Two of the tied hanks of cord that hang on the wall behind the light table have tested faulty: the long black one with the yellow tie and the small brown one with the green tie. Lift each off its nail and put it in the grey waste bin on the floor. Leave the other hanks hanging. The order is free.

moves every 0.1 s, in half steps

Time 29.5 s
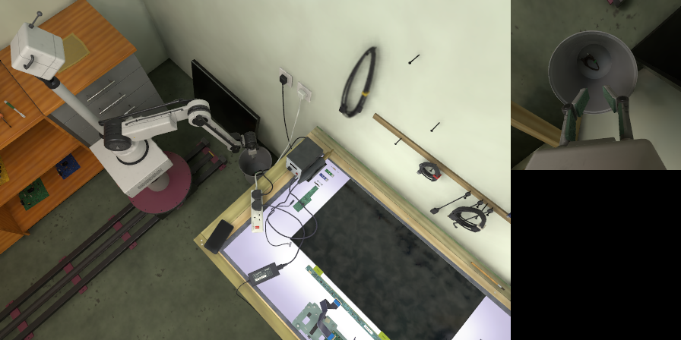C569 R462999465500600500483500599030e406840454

R500440500e500440500
R500442500e500442500
R500442500e500442500
R500442500e500442500
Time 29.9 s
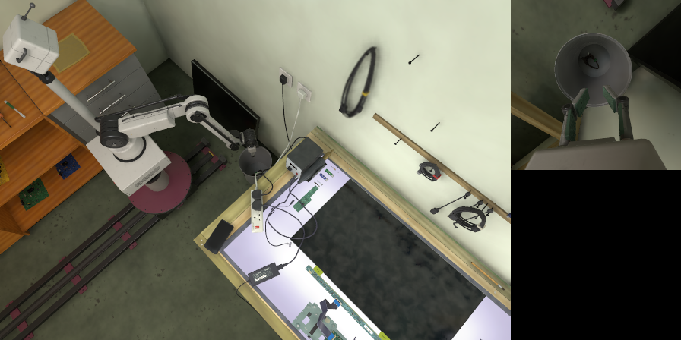C569 R462990465500600500483500599030e406830454

R500442500e500442500
R500444500e500444500
R500446500e500446500
R500446500e500446500
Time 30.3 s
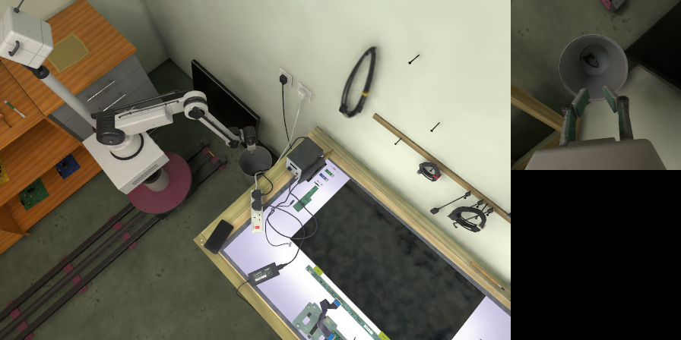C569 R462981465500600500483500599030e406822454

R500450500e500448500
R500456500e500454502
R500468500
hold
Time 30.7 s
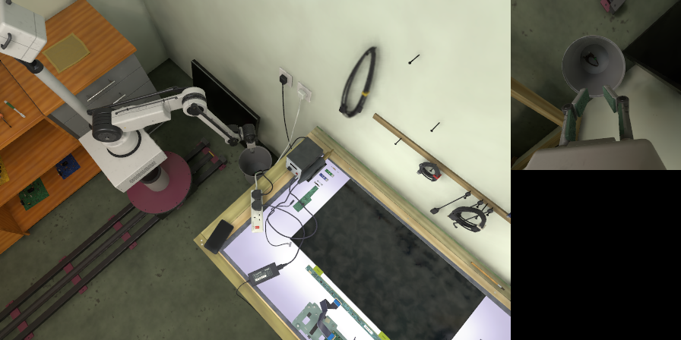C569 R462974465500600500483500599030e406814454

hold
hold
hold
hold
R500478500500500498500
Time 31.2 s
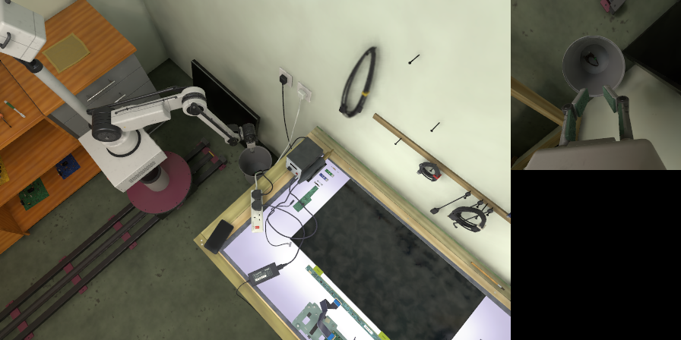C569 R462974465500600500483500599030e406814454

R500454500
R500418500501502494500
R500390500502502491500
R500368500504502489500
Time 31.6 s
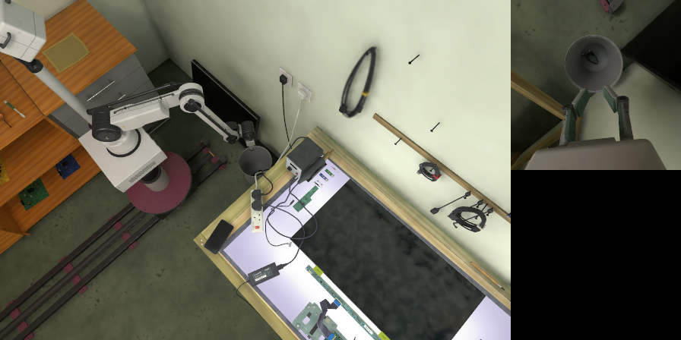C569 R462967465502600500483500599030e405804454

R500354500504500489500
R502348500504500489500
R502346502504500489500
R500346500503500487500
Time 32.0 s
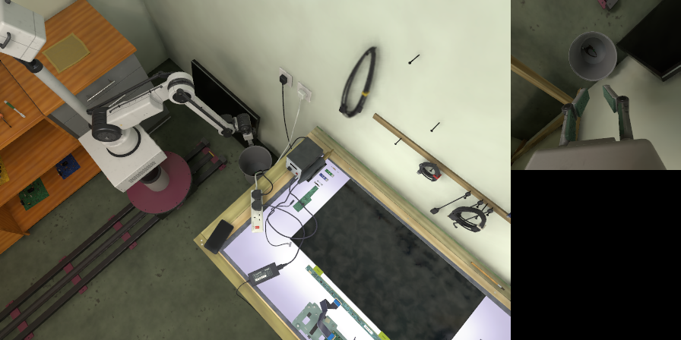C569 R463941465508600502484499599030e398782453

R500346500505500487500
R500346500505500487500
R502346500505500487500
R503346497503500487500
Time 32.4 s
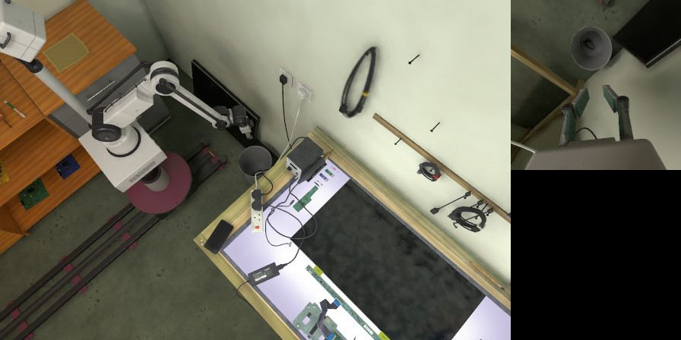C569 R463917465515599505484498599030e387762450

R505346495503500487500
R508346492505502485500
R510348490505502485500
R513348485506500482500
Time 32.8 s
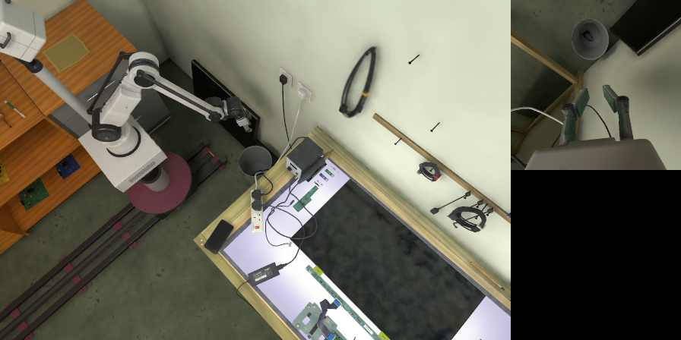C569 R464894464522597506484497599030e372745447

R514348482506500482500
R517348478506500482500
R521348475506502480500
R524350470506502480500
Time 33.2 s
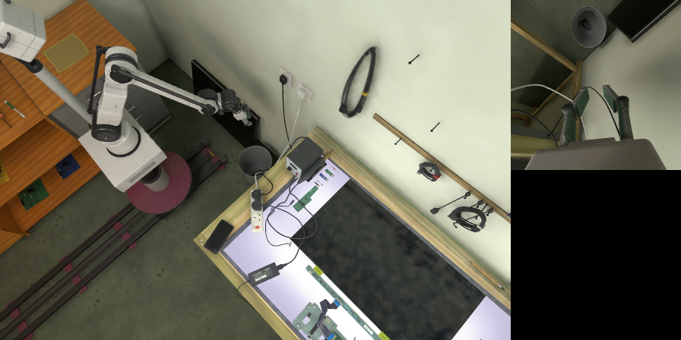C569 R466870461531595509484496599030e356732442

R525350467506500480500
R528350463505500478500
R532352460507500478500
R533354455507502476500
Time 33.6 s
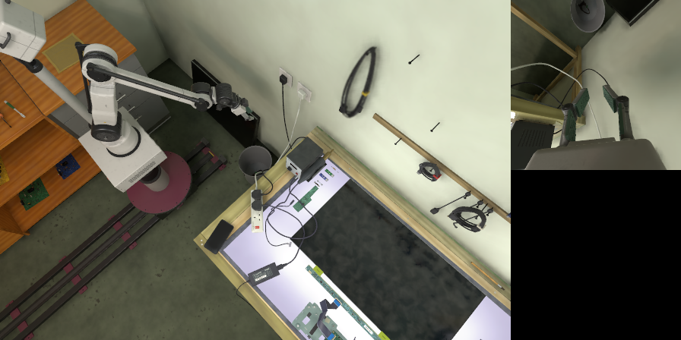C569 R470847455540591512484495598030e341724438

R536354453507502476500
R538356450507502476500
R539356448507500476500
R541358445508500473500
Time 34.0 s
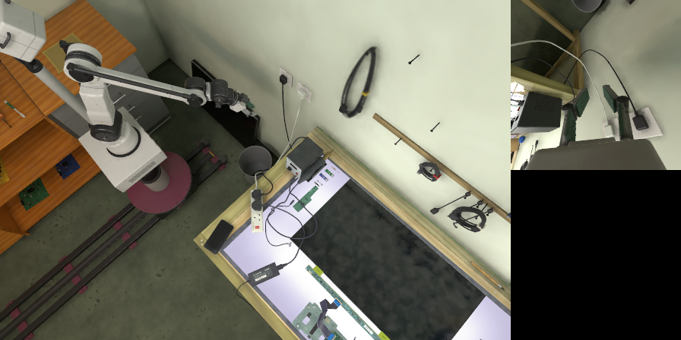C569 R475825448551585515484493598030e330720435

R540358444508500473500
R540358444508502473500
R542358441506502474500
R541360439508502473500
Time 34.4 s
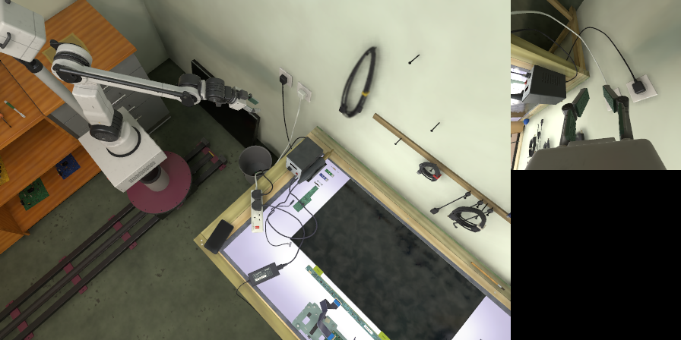C569 R481803439561577518483491598030e322718433

R542360435508502472500
R540362431508502472500
R541364429507502470500
R540366425509502469500
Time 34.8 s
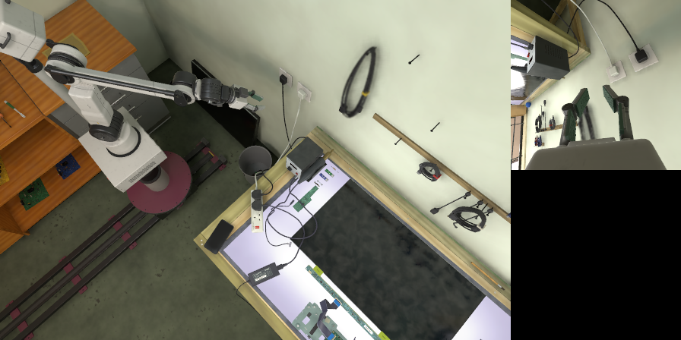C569 R487782429571567520482490598030e318717432

R539366421509502469500
R538368417511502467500
R538370413509502467500
R537372409510502465500
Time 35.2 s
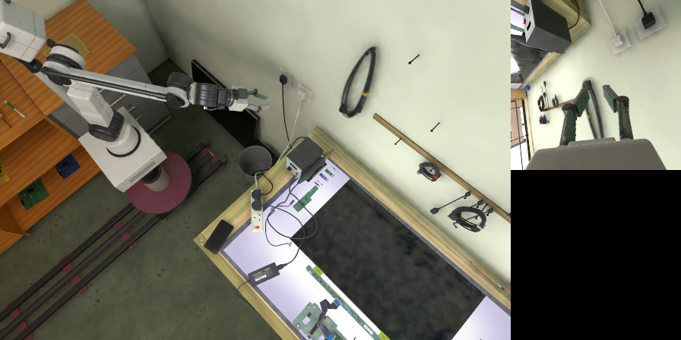C569 R492762417581554522481488597030e317717430

R536374408510502465500
R535376404510502465500
R535378402510502465500
R534380400510502463500
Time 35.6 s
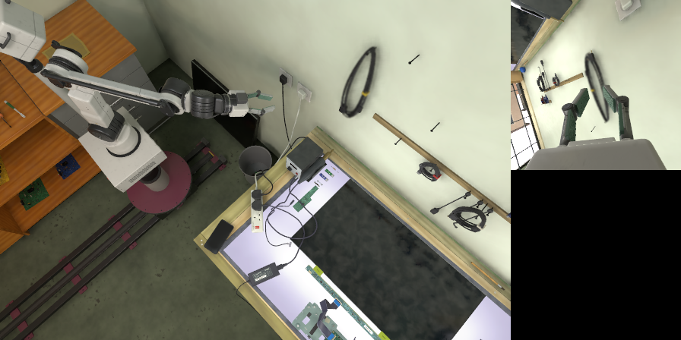C569 R497743403589538524480486597030e319718427

R534380400510502463500
R533382402510502463500
R532388406510502465500
R527406420510502471500
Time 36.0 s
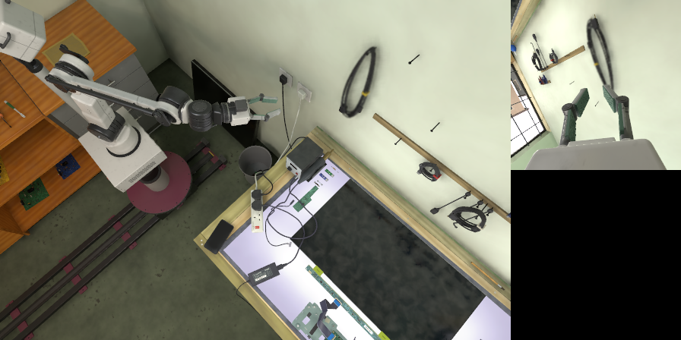C569 R501725388595520525478485596030e325719423

R521428438507502478500
R513456460505502485500
hold
hold
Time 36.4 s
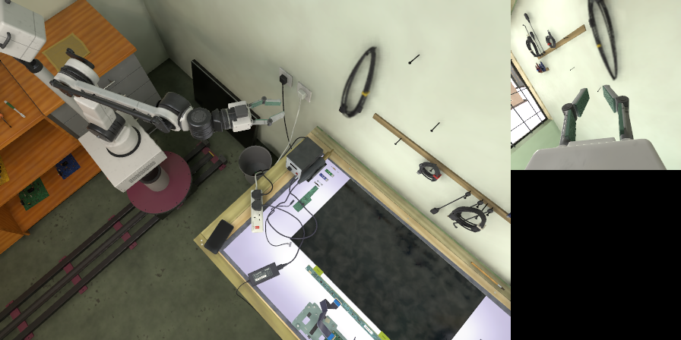C569 R504716380596510525477485596030e328721419

R502496498
hold
hold
B501500500
B508500500
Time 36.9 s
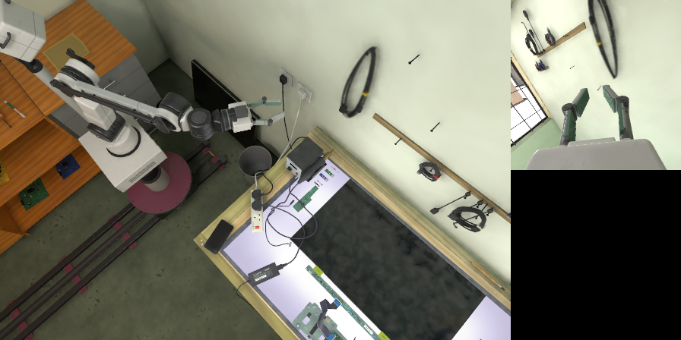C569 R504715380597509524477485596030e329721419

B521500500
B535501500
B547502500
B556501500
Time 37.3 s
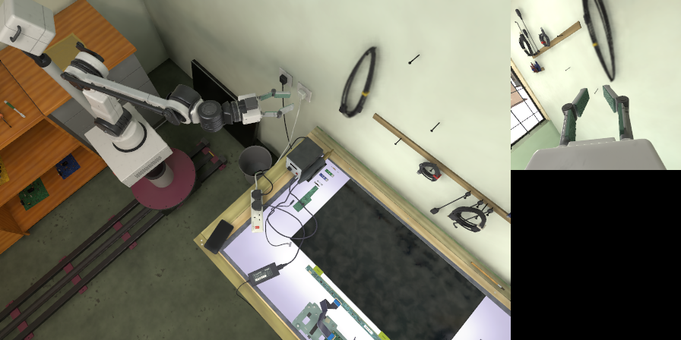C569 R513715389597509525477485596030e338721428

B561501500
B562502500
B559501500
B551501500
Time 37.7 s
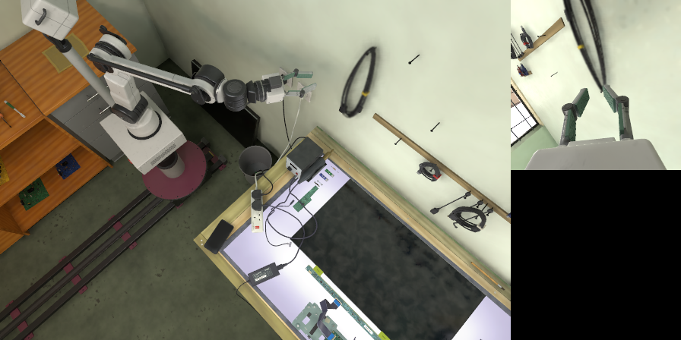C569 R532715407597509524477485596030e357721446

B540501500
B527501500
B513501500
hold
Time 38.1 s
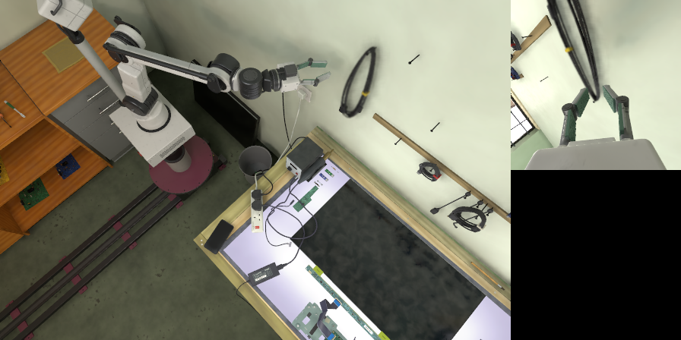C569 R542716416597509524477485596030e366721455

hold
hold
hold
hold
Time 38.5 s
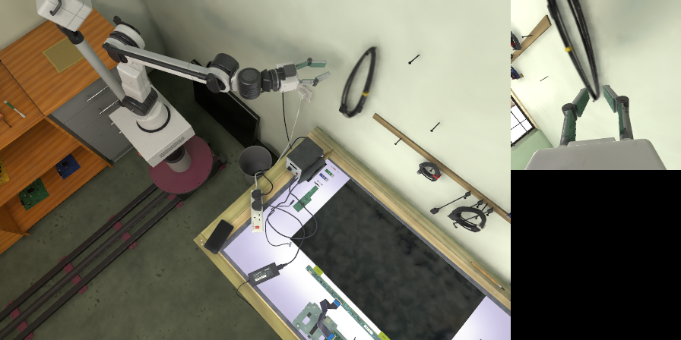C569 R541715416597509524477485596030e365721455

hold
hold
R517498504
R539498509
R570496517
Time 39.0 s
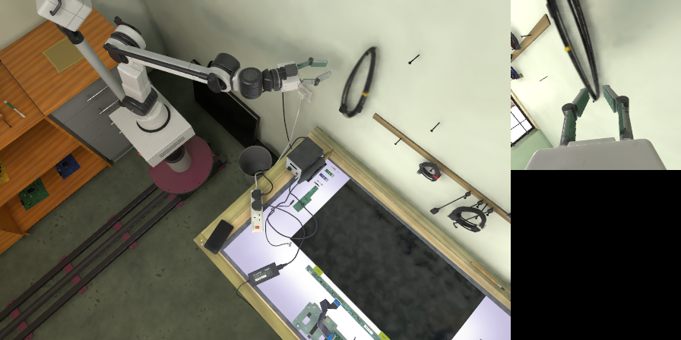C569 R543715416597509524477485596030e367721454

R593494522
R602494524
R600496524
R585500521
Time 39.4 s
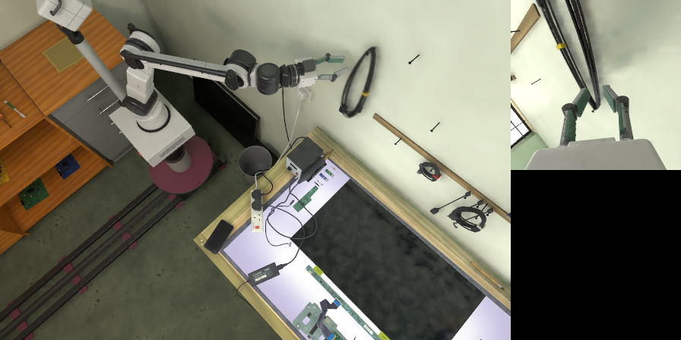C569 R557714419596509525477485596030e380727451

R570502519
R557502516
R546502514
R533502509
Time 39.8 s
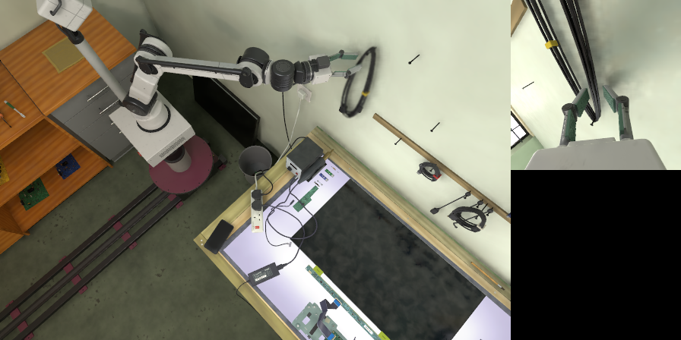C569 R568715422596509525477485596030e390732449

hold
hold
hold
hold
R500500500500498500470
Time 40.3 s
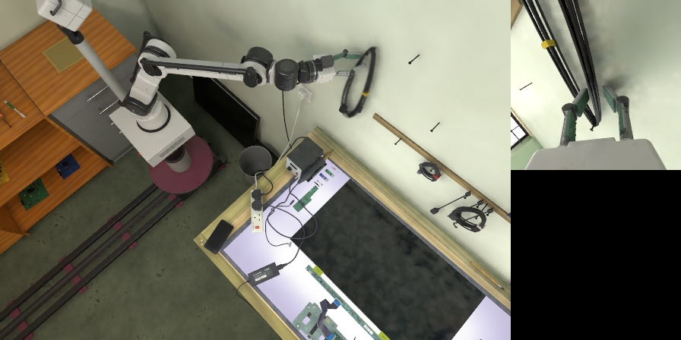C569 R570715422597509524477485596030e392733449

hold
R500500500
hold
hold
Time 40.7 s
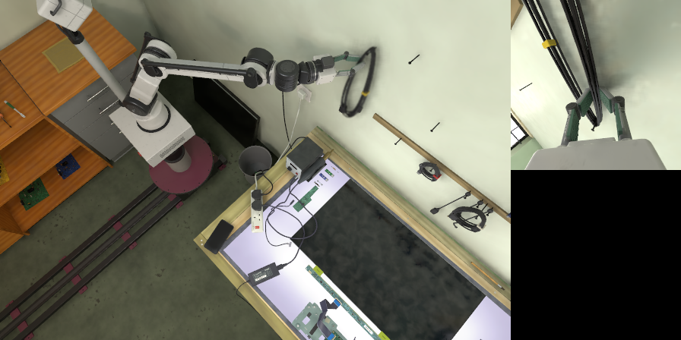C569 R570715422596509525476484596010e392734449

hold
hold
hold
R497498503497500503500
R492496502495500507500
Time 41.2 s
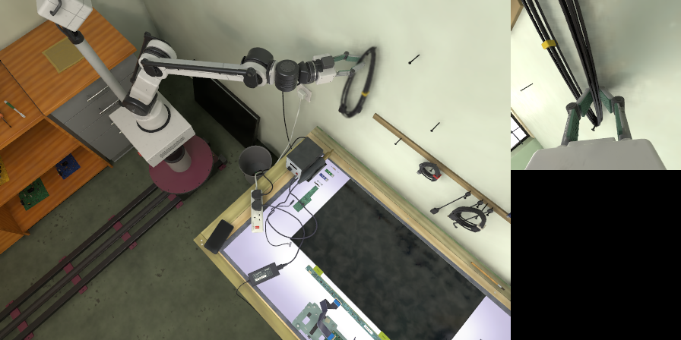C569 R570715422596510525477484596009e392734449

R490494502492500512500
R490490500491498514500
R488486501491498514500
R490480500491498514500
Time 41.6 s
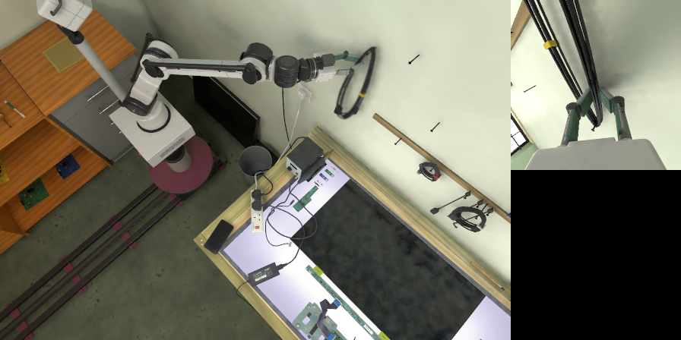C569 R569715421595518524479484596009e393735448

R490464500
R491450498
R485454487
R471460472
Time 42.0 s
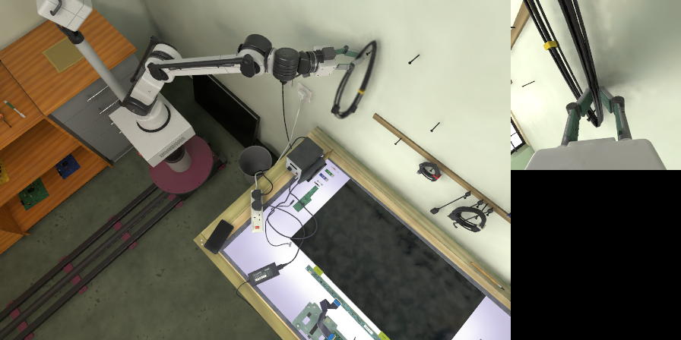C569 R567708421594522524478486597009e397737447

R453474457
R439492450
R423524460
R410554476
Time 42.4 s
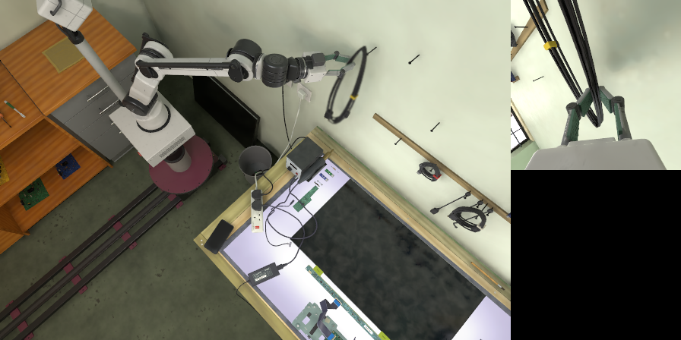C569 R558708414595521524478486597009e390733446

R404574491
R406582501498500502500
R421572504
R442558505
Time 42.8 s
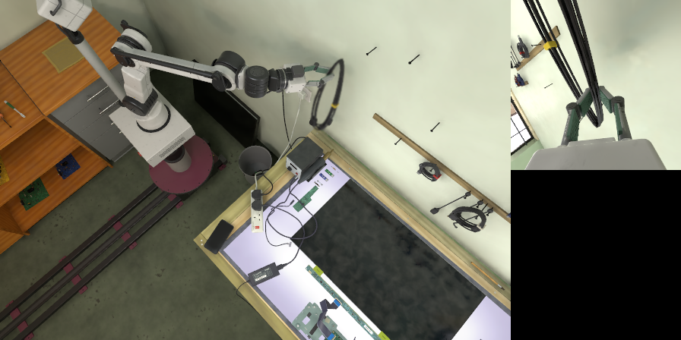C569 R544719414595521524479486597009e372723452

R464536504
hold
R492506500
hold
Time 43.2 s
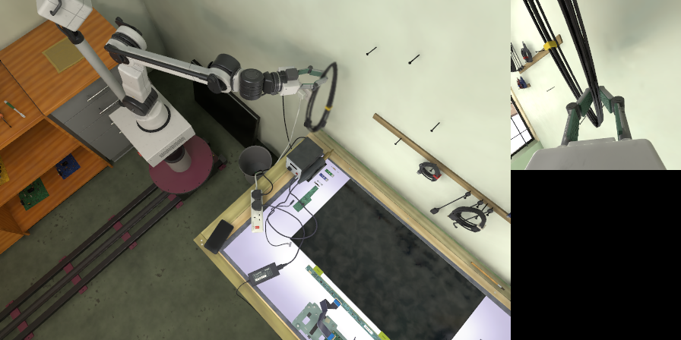C569 R541723414594522524478486597009e367721454

hold
hold
B499499501
B494499505
B486500512
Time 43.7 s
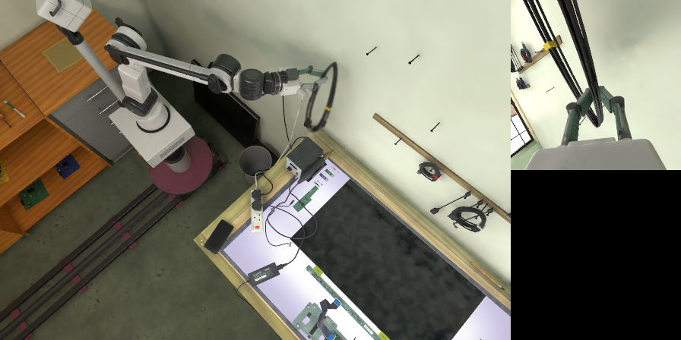C569 R541723415594522525477486596009e366721453

B475500522
B465500531
B455500539
B447501546
